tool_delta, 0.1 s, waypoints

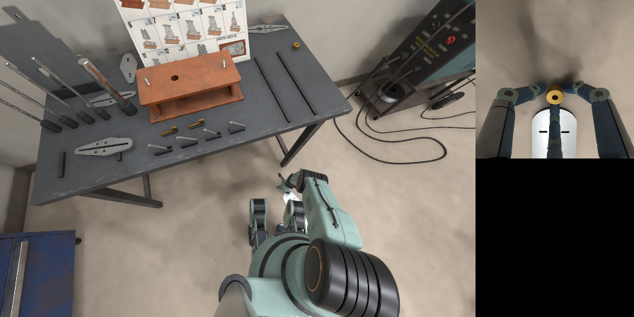R 351 1226 238, 0 100 1, 100 0 5, 33, tips 0 -24 146, 21 12 146, -22 13 147. Base. Camera 1242, 0 93 37, 100 0 0

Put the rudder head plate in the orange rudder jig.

R500501500500499501501t500500500i500500500m500500500 B500500500
